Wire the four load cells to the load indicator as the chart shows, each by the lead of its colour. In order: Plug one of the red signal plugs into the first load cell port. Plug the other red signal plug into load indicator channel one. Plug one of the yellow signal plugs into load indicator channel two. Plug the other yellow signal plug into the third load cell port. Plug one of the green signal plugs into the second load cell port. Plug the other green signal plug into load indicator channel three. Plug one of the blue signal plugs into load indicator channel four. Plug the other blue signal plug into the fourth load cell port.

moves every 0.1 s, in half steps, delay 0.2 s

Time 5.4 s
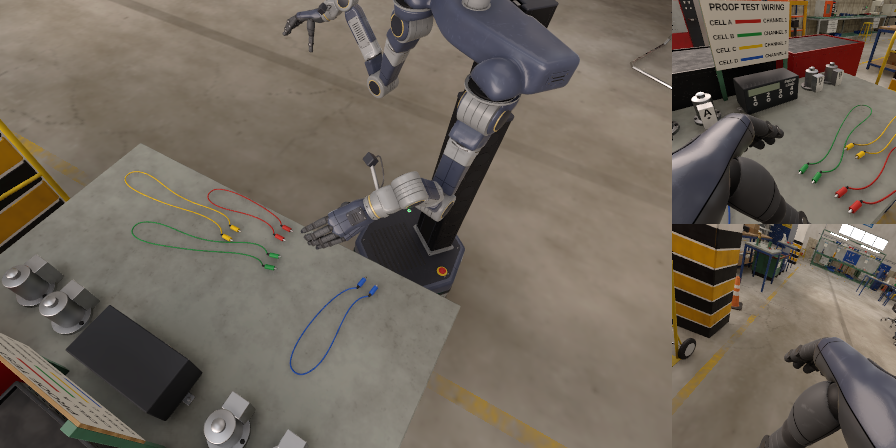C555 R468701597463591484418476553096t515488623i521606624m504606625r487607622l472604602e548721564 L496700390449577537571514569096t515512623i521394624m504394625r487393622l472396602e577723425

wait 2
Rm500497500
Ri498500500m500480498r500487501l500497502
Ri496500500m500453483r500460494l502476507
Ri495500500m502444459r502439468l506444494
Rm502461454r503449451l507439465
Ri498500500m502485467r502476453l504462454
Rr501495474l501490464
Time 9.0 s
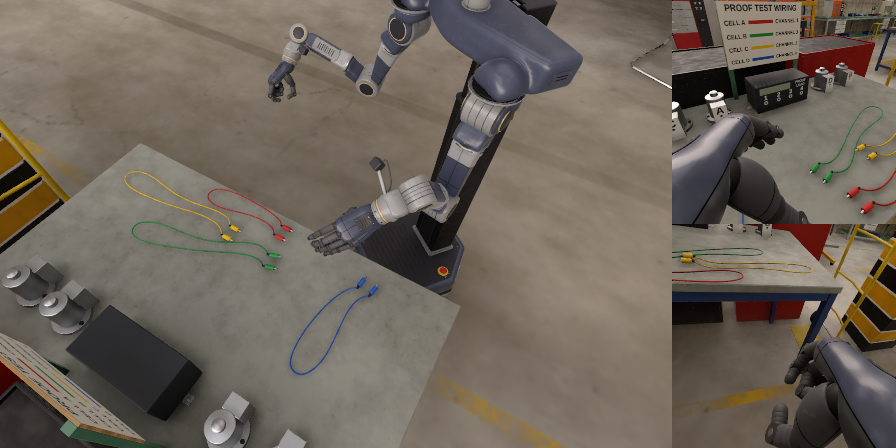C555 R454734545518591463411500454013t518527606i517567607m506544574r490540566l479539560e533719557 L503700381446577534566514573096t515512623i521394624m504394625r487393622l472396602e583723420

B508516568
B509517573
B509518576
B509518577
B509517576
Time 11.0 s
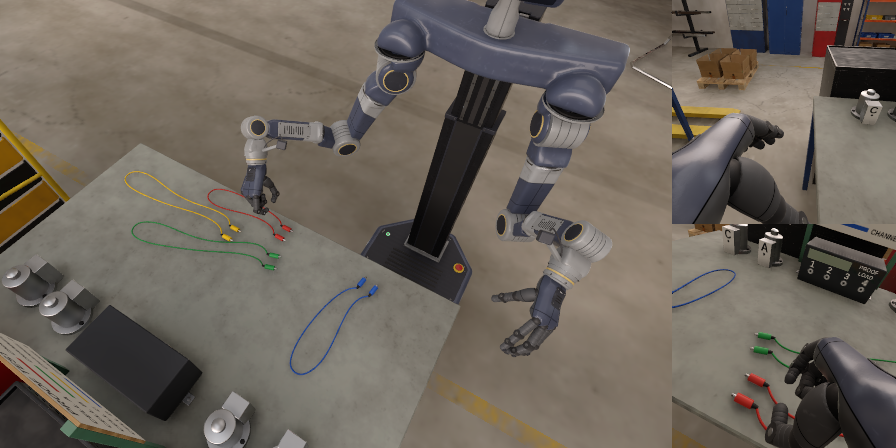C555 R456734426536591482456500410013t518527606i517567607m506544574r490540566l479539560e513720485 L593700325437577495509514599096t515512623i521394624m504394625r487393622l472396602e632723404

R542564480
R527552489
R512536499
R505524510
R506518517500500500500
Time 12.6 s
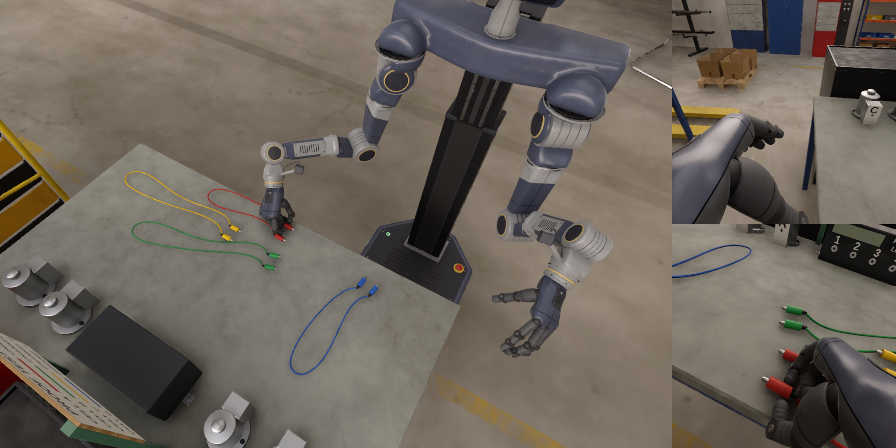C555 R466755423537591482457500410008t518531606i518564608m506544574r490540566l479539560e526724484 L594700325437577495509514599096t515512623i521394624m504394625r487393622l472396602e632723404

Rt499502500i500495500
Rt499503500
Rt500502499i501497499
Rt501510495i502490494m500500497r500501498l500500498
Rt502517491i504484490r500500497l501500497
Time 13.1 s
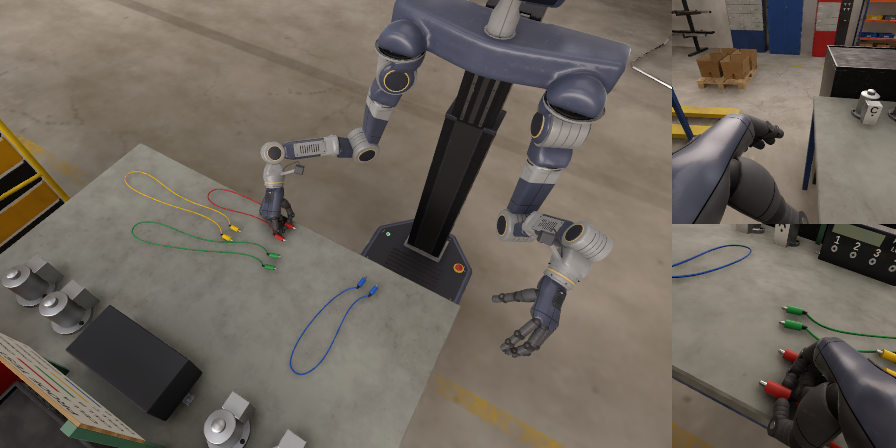C555 R466755423537591482457500410003t518533606i518559608m506544574r490540566l479539560e526724484 L594700325437577495509514599096t515512623i521394624m504394625r487393622l472396602e632723404

Rt502518490i504483489m500500497r500500497
R500496502i504484491m500500497r500500497l501501497
R502488502m500500497r500500497
R500472500500504500500t501516492i503485491m500500497l500500498
R498452496502512498500t501511495i502489494m500500497r500500497l500500498
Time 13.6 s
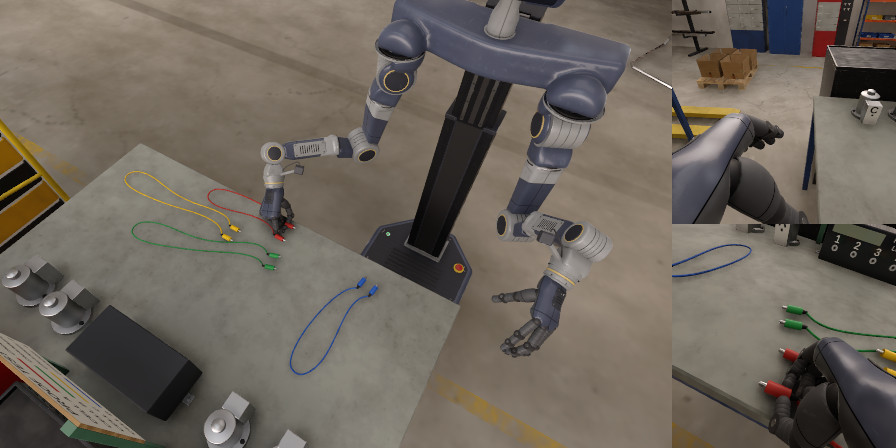C555 R466755423537591482457500410001t518535605i519557607m506544570r490540562l479539556e526724484 L594700325437577495509514599096t515512623i521394624m504394625r487393622l472396602e632723404

R493444489506528497500t501507497i502492496m500500497l500500498
R488452481508546495500m500500497r500501497l500501498
R487468475507556493500t501508496i502491495m500500497l500501498
R485478473507560491500t501511495i501489494m500500497r500501498
R485486473507562489500t501512494i501488493m500501498r500501499l500501498
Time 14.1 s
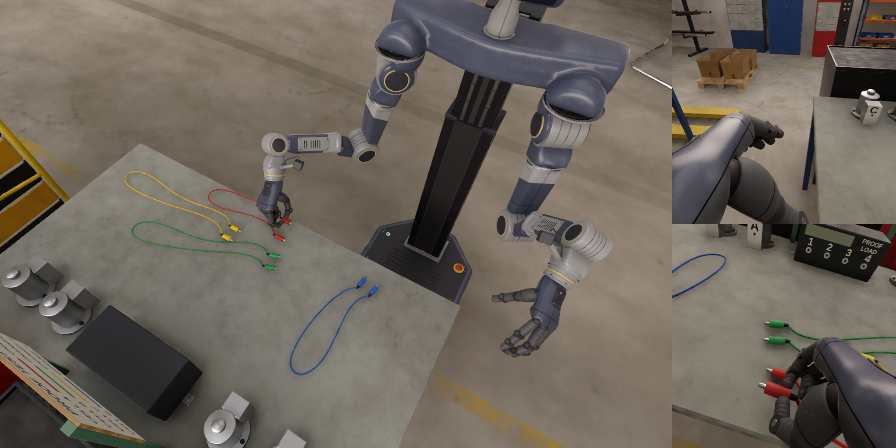C555 R464745420535591478439504421001t518535606i519558608m506544566r490540558l479540553e526724483 L593700325437577495509514599096t515512623i521394624m504394625r487393622l472396602e632723404

R485490473507562489500t502514492i503486491r500501499
R485492473505562489500t502516491i503485490r500502499l500501499
R485492473503562490500t503518490i504483489
R485492473503560488500e475494491
R487492473501560488500i503482489
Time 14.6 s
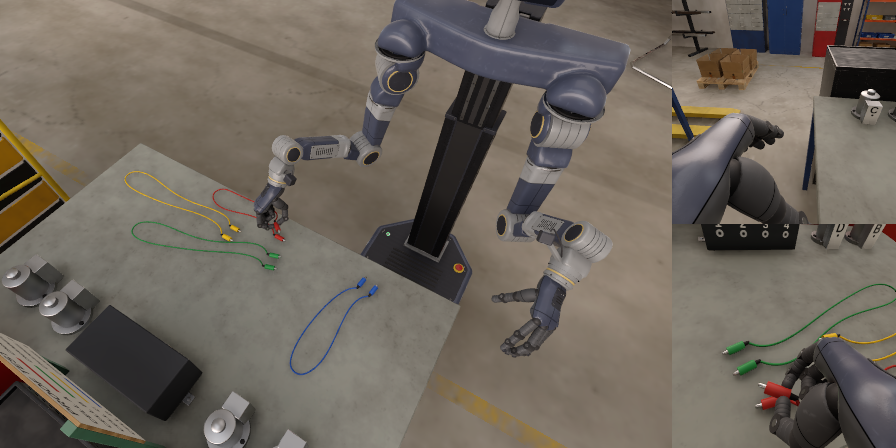C555 R460741412527590466407516467001t517535605i519557607m506545563r490542556l478541551e527725480 L594700325437577495509514599096t515512623i521394624m504394625r487393622l472396602e632723404

R485492475501562488500r499500500
R485494473499562488500
R485494473497562488500
R487492473495562488500
R487492473493562491500
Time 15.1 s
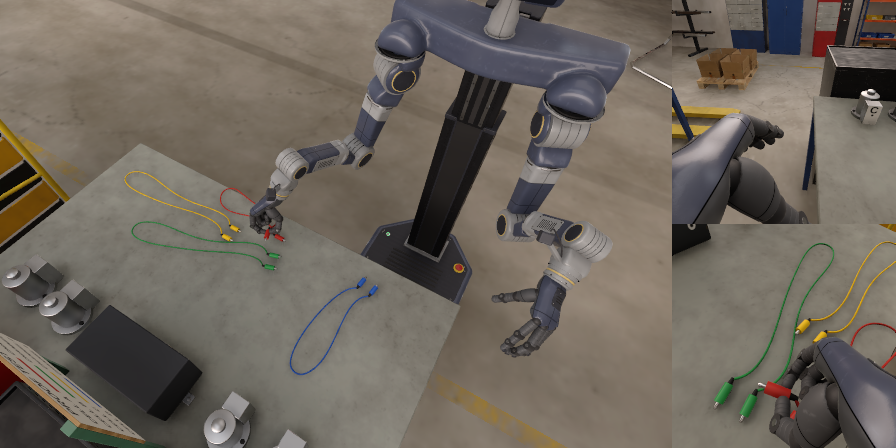C555 R454739403512588453408528528001t518535606i519557608m506545563r490543556l478542551e518722473 L594700325437577495509514599096t515512623i521394624m504394625r487393622l472396602e632723404

R487492473493560491500
R489492475493556491500
R490494479493552493500t502517491i503484490e474478462
R492496483493542495500t502518490i503483489
R493496487494532497500t502514493i503486492m500500499
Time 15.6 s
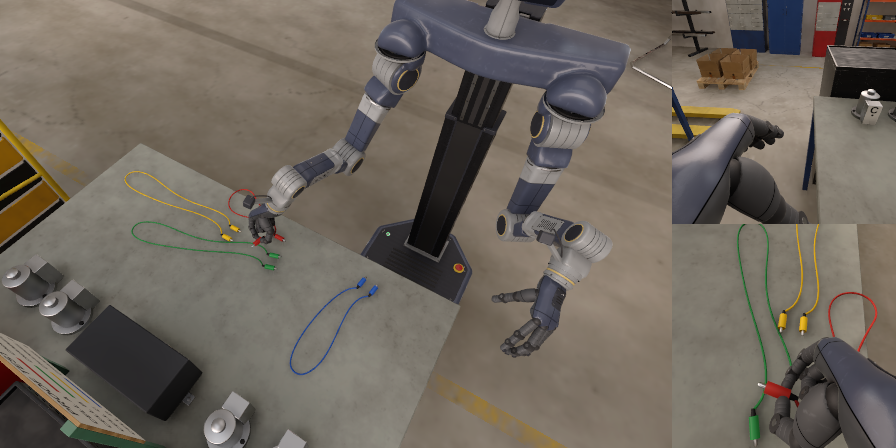C555 R450737396494585447435537566001t518535606i519557608m506545563r490543556l478542551e512718463 L594700325437577495509514599096t515512623i521394624m504394625r487393622l472396602e632723404

R497496492496520496500t501509496i501490495r500501499
R500496498498510498500t502508496i502491495
Ri502491495
hold
hold
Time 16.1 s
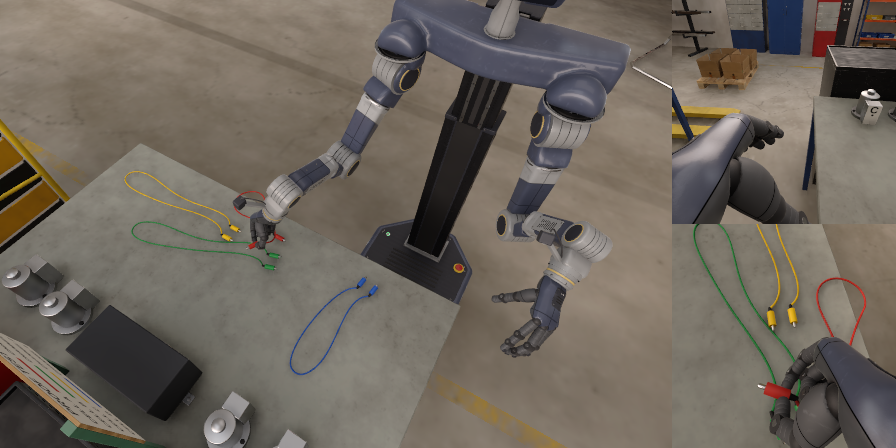C555 R448736393483583446456542579002t518535606i519557608m506545562r490544555l478542551e509714458 L594700325437577495509514599096t515512623i521394624m504394625r487393622l472396602e632723404

hold
B500500501
B503496507
B507490520
B512483535
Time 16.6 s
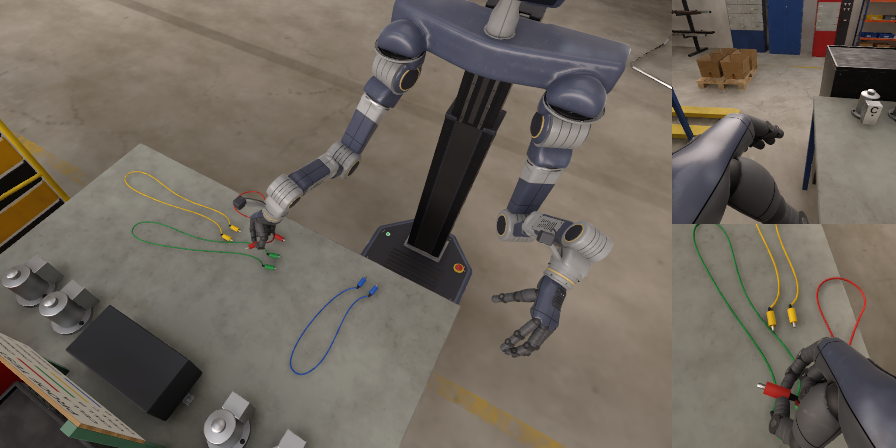C555 R448736393483583446456542579002t518534606i519557608m506545562r490544555l478542551e509714458 L594700325437577495509514599096t515512623i521394624m504394625r487393622l472396602e632723404

B517478547
B521473557
B524469566
B526466571
B527466573
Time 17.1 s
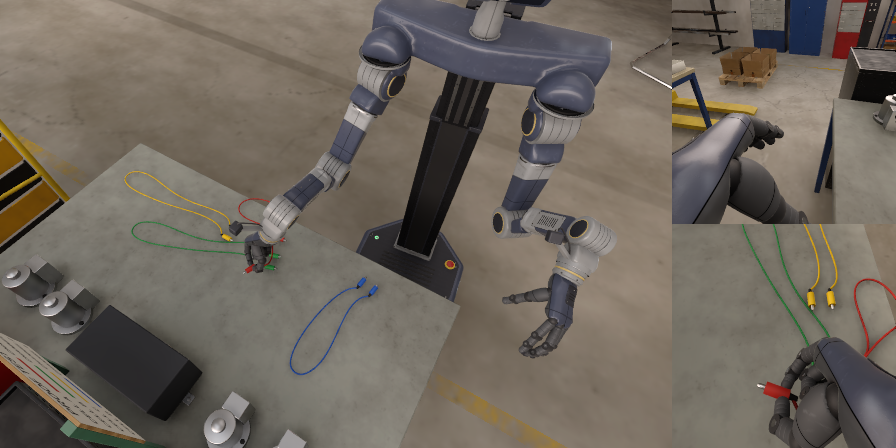C555 R449736370490582444445542572002t518534606i519557608m506545562r490544555l478542551e500714443 L602700324438577486495514599096t515512623i521394624m504394625r487393622l472396602e629723408

B526467572
B525468569
B522471562
B518476552
B514481540
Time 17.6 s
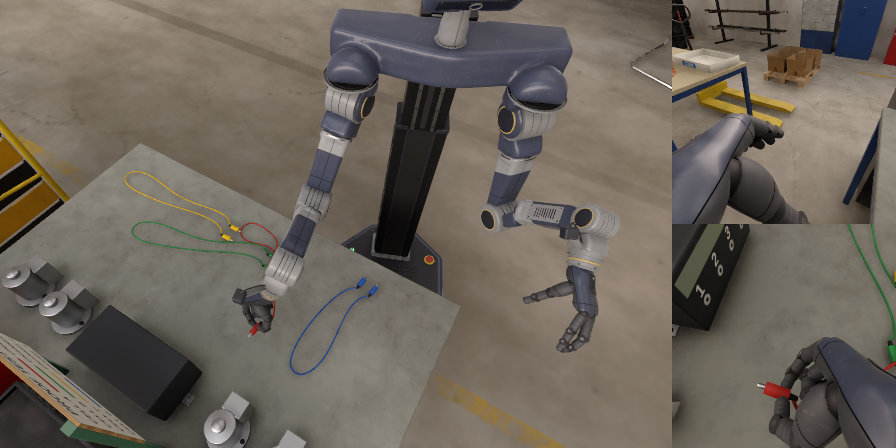C555 R459736325507583444427542553002t518534606i519557608m506545562r490544555l478542551e487714408 L620700326445577468466514593096t515512623i521394624m504394625r487393622l472396602e620723414

B510487526
B504494512
hold
hold
hold
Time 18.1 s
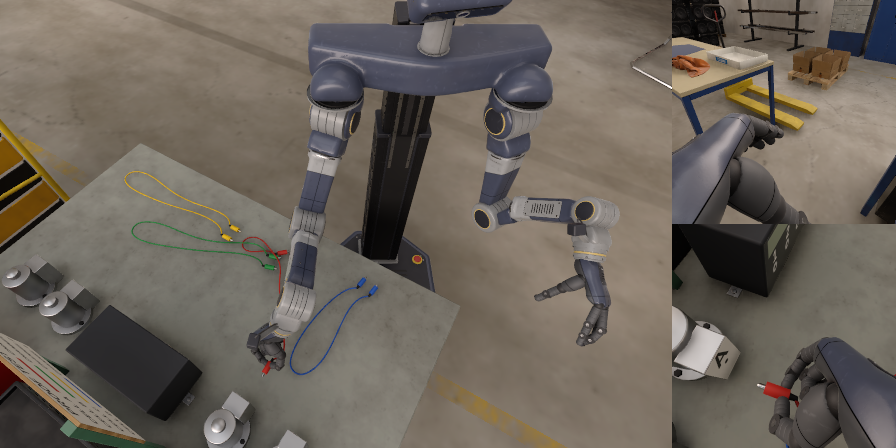C555 R466737310513583445421542545002t518534606i519557608m506545562r490544555l478542551e485714398 L626700327449577463456514589096t515512623i521394624m504394625r487393622l472396602e618723416

hold
hold
hold
hold
hold
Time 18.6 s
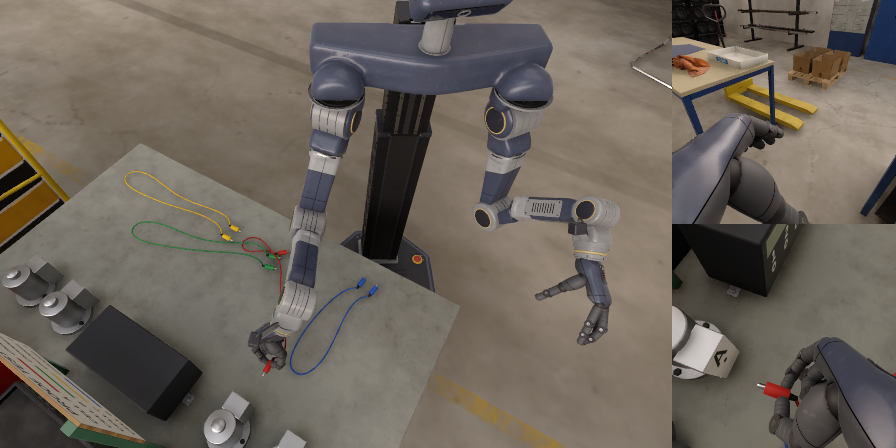C555 R467736310513583445421542545002t518534606i519557608m506545562r490544555l478542551e485714398 L626700328449577463457514589096t515512623i521394624m504394625r487393622l472396602e618723416

R487516491502502500500
R471532477504504498500
R467538471504506498500
R467536473504506498500t501510496i502489493m500500501
R475520476t501512494i502487491
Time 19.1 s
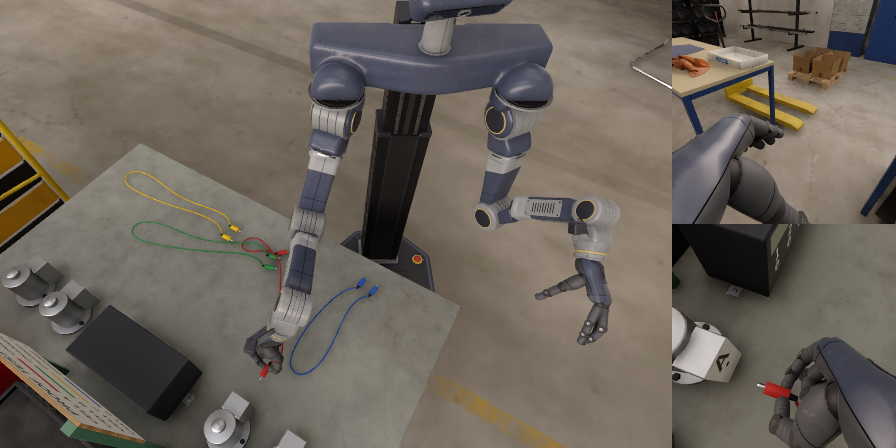C555 R464740308513583446422542547002t518534606i519557608m506545562r490544555l478542551e485713396 L626700328449577463457514589096t515512623i521394624m504394625r487393622l472396602e618723416

R484504478t502514493i502486490
R488498481i501486491
R490496485t502509496i499491494m500500499
R493496491i500491495
R495498492
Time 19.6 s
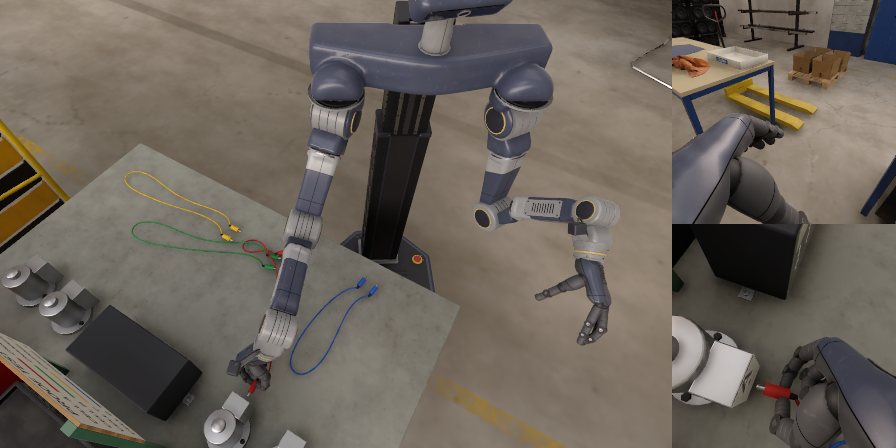C555 R457745301513584447424542549001t517535606i520557608m506545563r490544555l478542551e483708389 L626700328449577463457514589096t515512623i521394624m504394625r487393622l472396602e618723416

R497498494
R498498496
Rt502511495i502489493m500500501
Rt502513494i502488492
Rt503514493i503486491
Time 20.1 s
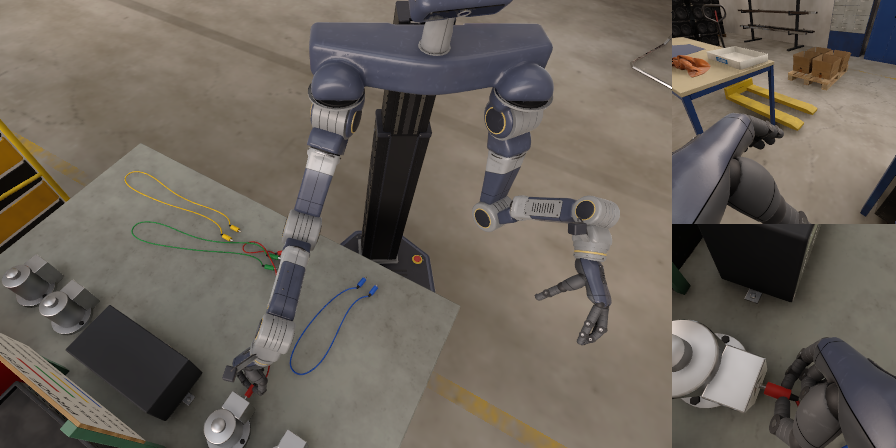C555 R456745299512584447424542549002t517534606i519557608m506545562r490544555l478542551e482707388 L626700328449577463457514589096t515512623i521394624m504394625r487393622l472396602e618723416

Rt503516492i502484490
Rt504517491i502482488
Rt504518490i504482488
hold
hold
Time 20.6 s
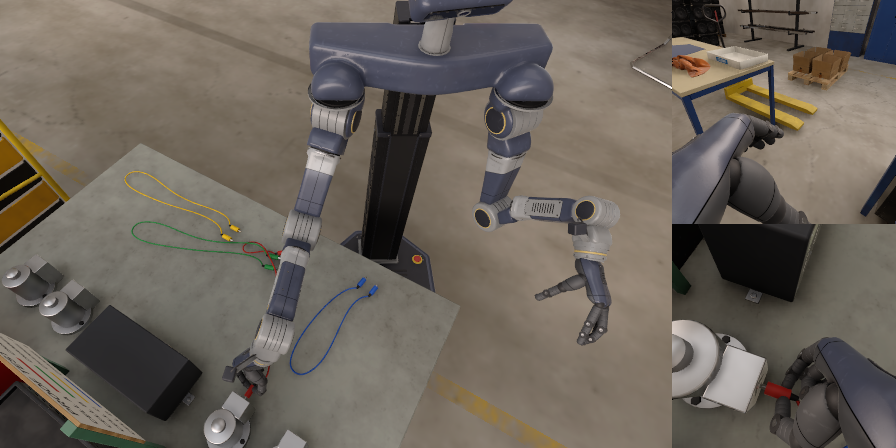C555 R456745299512584447424542549001t517535606i519557608m506545563r490544555l478542551e482707388 L626700328449577463457514589096t515512623i521394624m504394625r487393622l472396602e618723416

hold
R496496496
R493494491
R493494487
R490494485
R490494483
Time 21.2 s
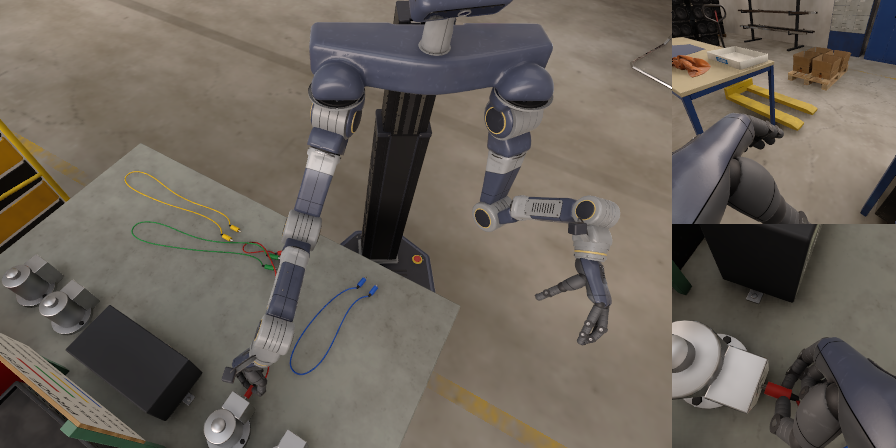C555 R456745298513584448424542550001t517535606i518557608m506545563r490544555l478542551e482706387 L627700328449577463457514589096t515512623i521394624m504394625r487393622l472396602e618723416

R490494481
R490494483
R493494489
R498494496t504518489
R500496504
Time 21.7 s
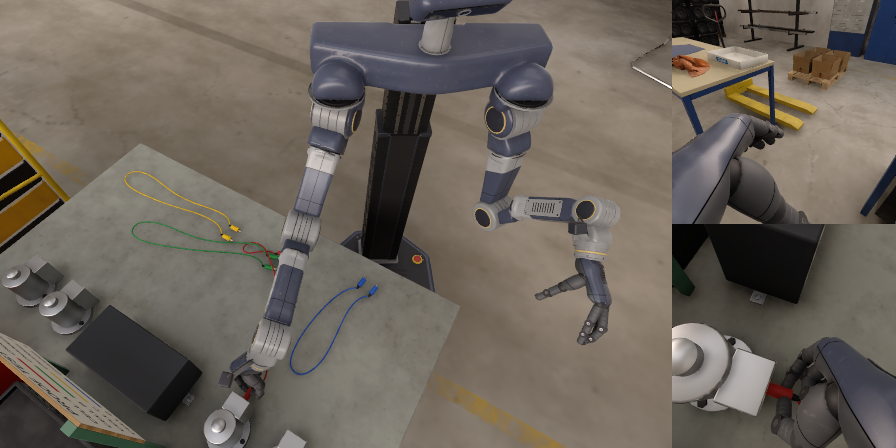C555 R455745297513585448424542550001t516535605i518557608m506545563r490544555l478542551e482704385 L627700328449577463457514589096t515512623i521394624m504394625r487393622l472396602e618723416

R503496506
R503496508
hold
hold
R500498504t502514492i503486492
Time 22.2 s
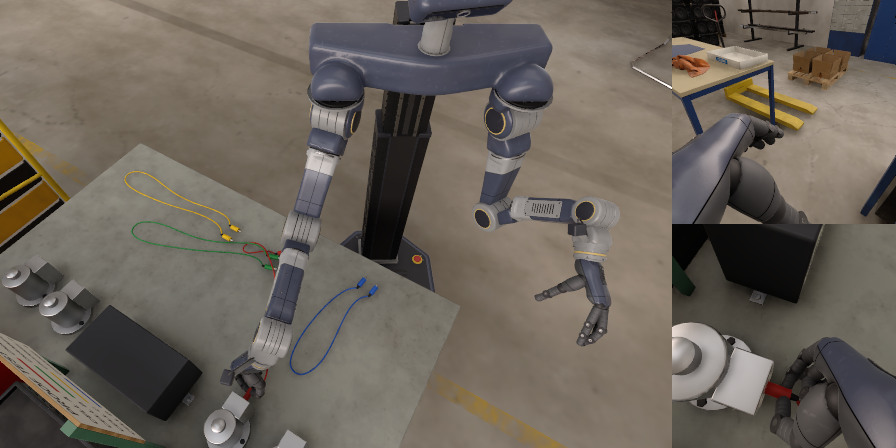C555 R455745297512584447424542549001t517535606i518557608m506545563r490544555l478542551e482706387 L626700327449577463457514589096t515512623i521394624m504394625r487393622l472396602e618723415

R500498502t500505498i501495498
Rt500499500i500501500
R500496504t500498500i500502500
R499486508t500497501i499503500
R496474519t500496500i499503499
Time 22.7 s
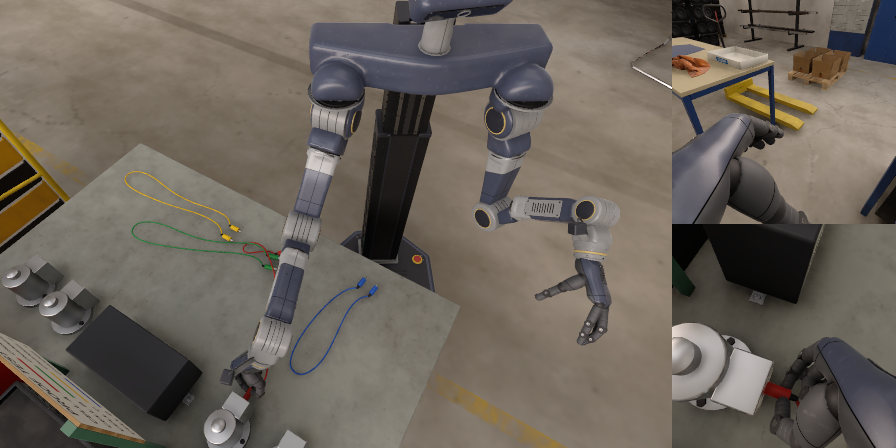C555 R455745297512584447424542549003t517534606i518559609m506545563r490544555l478542551e482706387 L626700328449577463457514589096t515512623i521394624m504394625r487393622l472396602e618723416

R500460536t500493501i499508499m500499505r500498504l501498504
R508452554500498500500t500495500i499506499m500499506r500499503l500499503
R519456568500482502500t500498500m500500506r500498507l501498506e495532545
R530468575503464506500i500501500m500500506r500499503e496538559
R525482564503452508500m500500505r500497504l500500502
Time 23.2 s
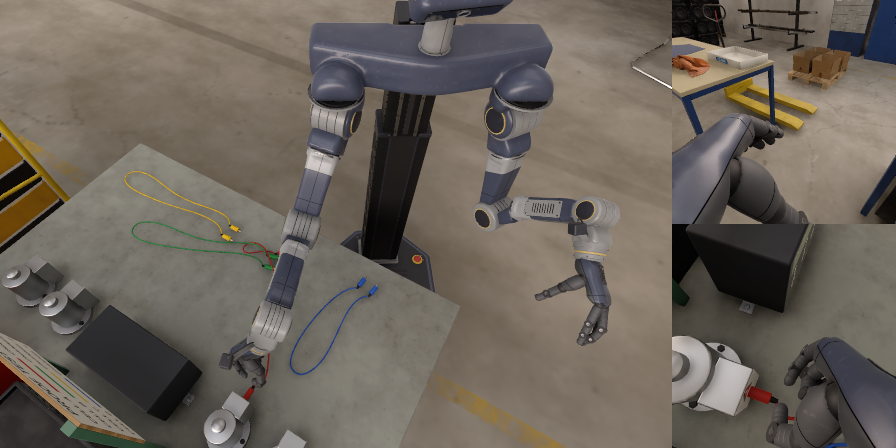C555 R456736306513584447423542548014t517527607i517567607m506544568r490542559l478540554e481711394 L626700328449577463457514589096t515512623i521394624m504394625r487393622l472396602e618723416

R515492547503442508500r500498503l500500502
R510498535503438510500m500500502
R507498529501438510500r500500502l501499503
R507500529499440510500
R507500529499440510500r500501501
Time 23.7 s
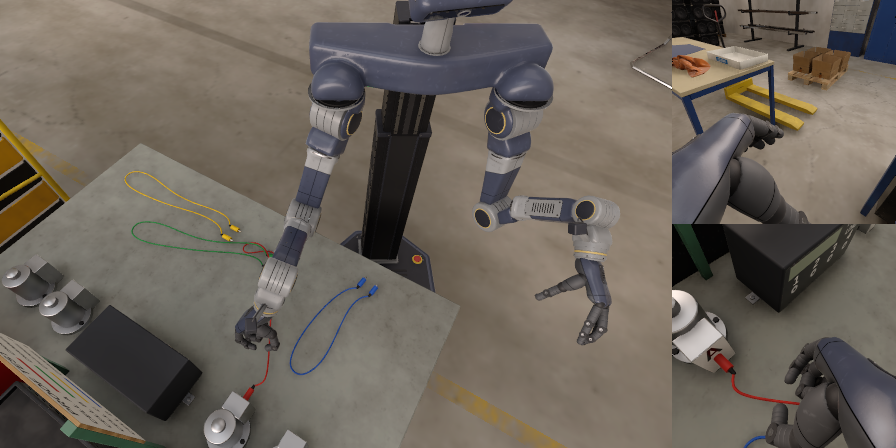C555 R462733320530587460406534505013t517527607i517567607m506544574r490539564l478539558e482718408 L626700328449577463457514589096t515512623i521394624m504394625r487393622l472396602e618723416

R507500527497438508500r500501501
R507500527495438509500
R507500527495440509500e497508532
R509500527495440509500
R507500527493438507500
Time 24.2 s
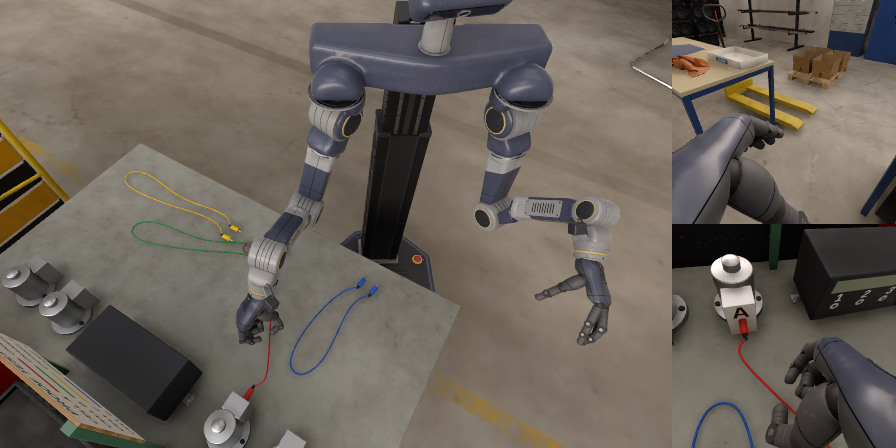C555 R464733327539589476414526456013t517527607i517567607m506544574r490540566l479539560e483721417 L626700328449577463457514589096t515512623i521394624m504394625r487393622l472396602e618723416

R507500527492438505500
R507500527492440505500
R507500529490440505500
R509500529490438503500
R509500527490438503500
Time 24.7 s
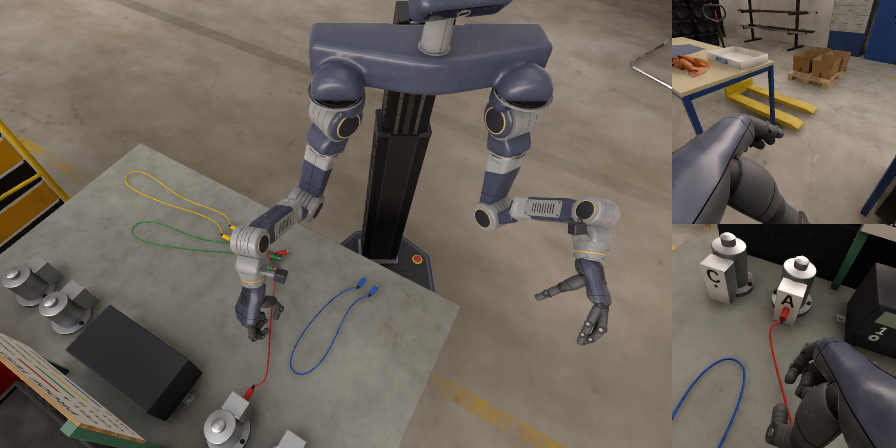C555 R466733335542591495450518415013t517527607i517567607m506544574r490540566l479539560e482722423 L626700328449577463457514589096t515512623i521394624m504394625r487393622l472396602e618723415

R507500527490440501500
R507500529490440499500
R509500529490438499500e469486495
R509500527492440499500e467484493
R507500525492446497500e471486489
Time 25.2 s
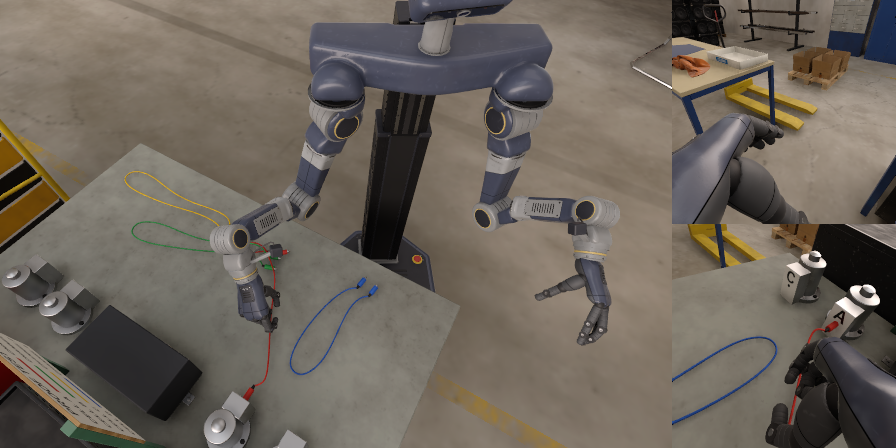C555 R468734344538592511511507401013t517527607i517567607m506544574r490540566l479539560e476720423 L626700328449577463457514589096t515512623i521394624m504394625r487393622l472396602e618723416

R506500521494454497500e477488488
R506500517496464496500
R505500514496472498500
R503500508498484498500
R502498504
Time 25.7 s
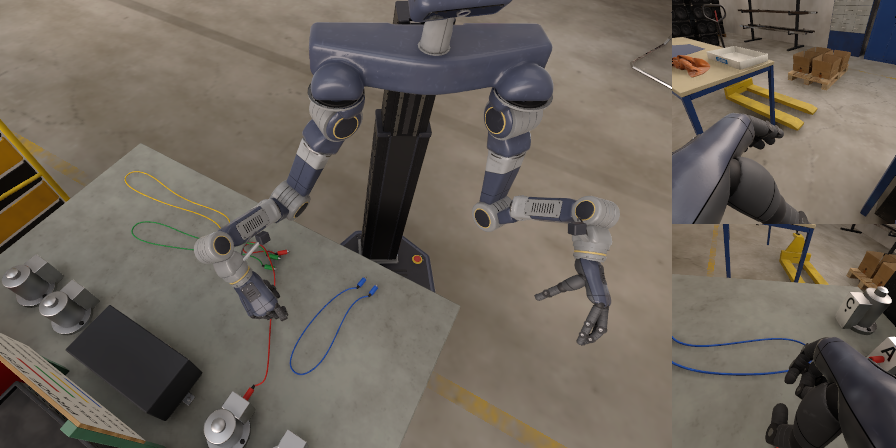C555 R470734349534592520550501413013t517527607i517567607m506544574r490540566l479539560e471718421 L626700328449577463457514589096t515512623i521394624m504394625r487393622l472396602e618723416

hold
hold
B499500499
B496502490
B489504474
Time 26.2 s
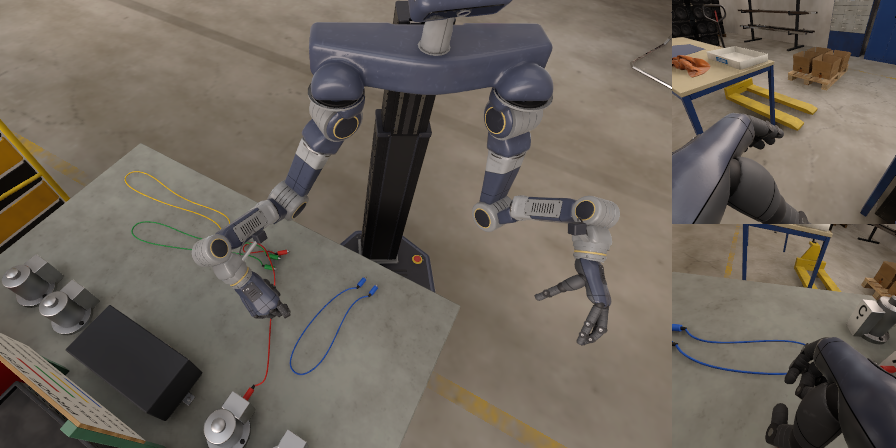C555 R470734350533592522556500417013t517527607i517567607m506544574r490540566l479539560e470717420 L626700328449577463457514589096t515512623i521394624m504394625r487393622l472396602e618723416

B481507456
B476509444
B474510439
B474510441
B478509448
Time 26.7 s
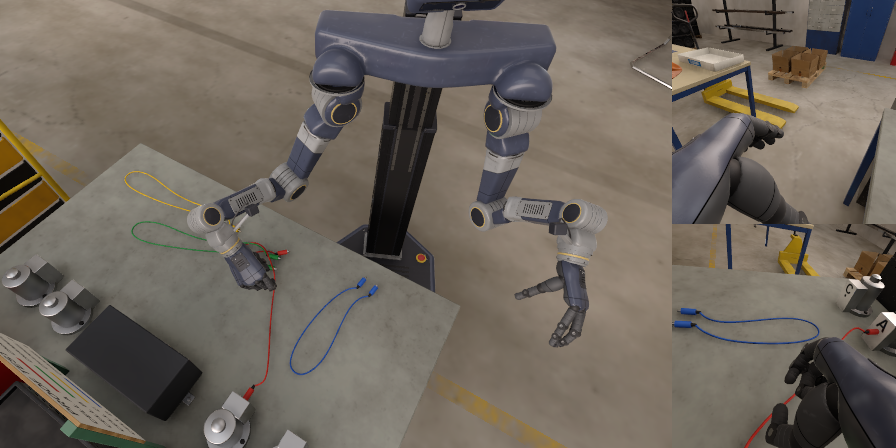C555 R459734372536592517543500410013t517527607i517567607m506544574r490540566l479539560e470717438 L611700328444577470470514594096t515512623i521394624m504394625r487393622l472396602e615723416

B484506461
B491503479
hold
hold
hold
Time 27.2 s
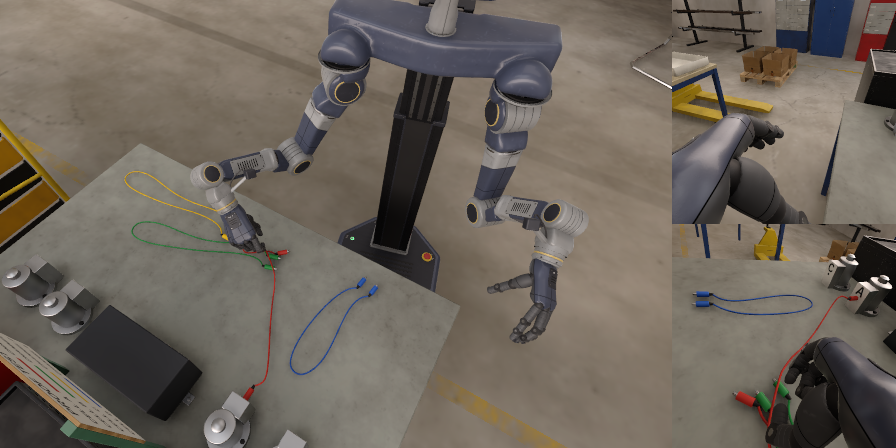C555 R452734396538592511530499405013t517527607i517567607m506544574r490540566l479539560e472717463 L596700330440577479484514598096t515512623i521394624m504394625r487393622l472396602e612723417

hold
hold
hold
hold
hold
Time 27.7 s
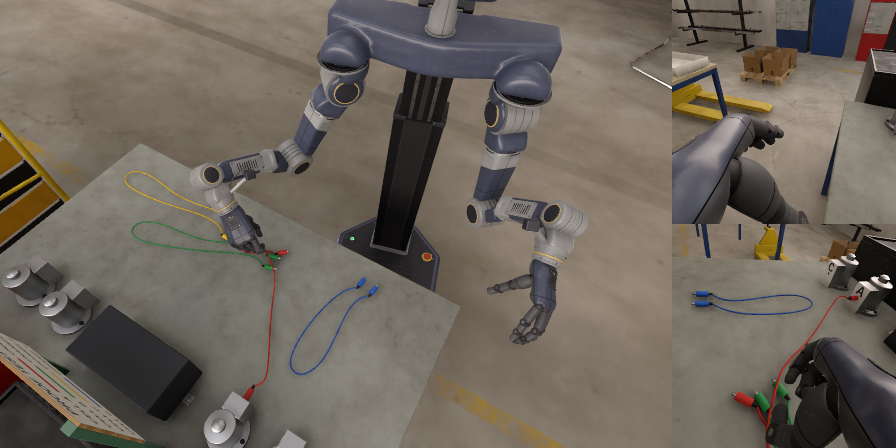C555 R452734396538592512530500405013t517527607i517567607m506544574r490540566l479539560e472717463 L596700330440577479483514598096t515512623i521394624m504394625r487393622l472396602e612723417

Rt501500500i500501501
Rt515508503i499512506m499500508r500500502
Rt537525499i500535510m498513535r499501521l500499506
Rt546543488i503558500m497559550r496531550l496510532
Rt534555473i507561483m498602523r491584542l487547543
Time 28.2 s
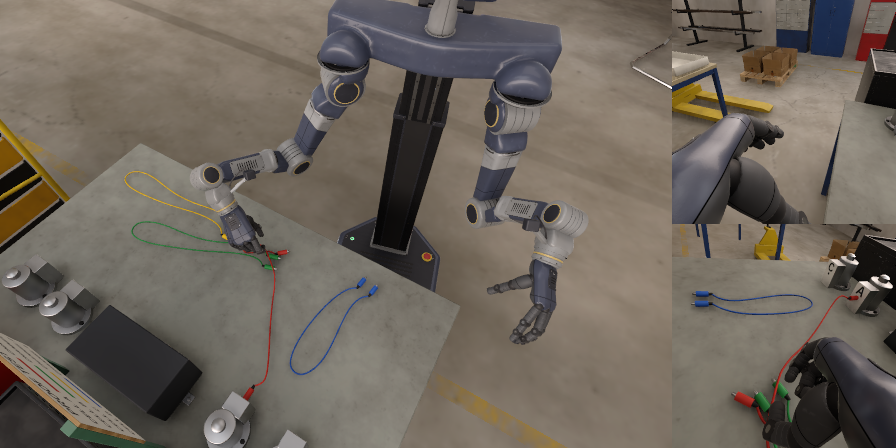C555 R452734395538592512530500405013t526531609i517574612m506543579r490540568l479539560e472717463 L596700330440577479483514598096t515512623i521394624m504394625r487393622l472396602e612723417

Rt502555467i509539480m500590496r493601508l478576523
Rt492537475i507517487m501549480r497568486l482571494
Rt490518487i504504497m501512491l491538483
Rt496502500i497488512m500493505r501501499l501510493
Rt497485510i491458527m499452518r501477512l503494505
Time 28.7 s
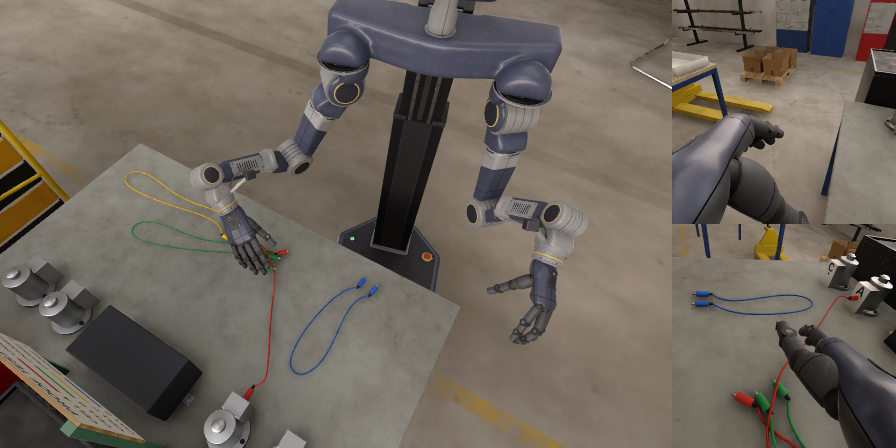C555 R452734395538592512530500405028t560601575i526642598m504647608r483638604l458614593e472717463 L596700330440577479483514598096t515512623i521394624m504394625r487393622l472396602e612723417

Rt489470514i491427527m500409498r504427510l509459515
Rt477458508i495425514m502412466r506407473l515427494
Rt470457496i500444499m503447451r506432450l516433466
Rt477471494i501474496r503474458l507463460
Rt487484497l505492474
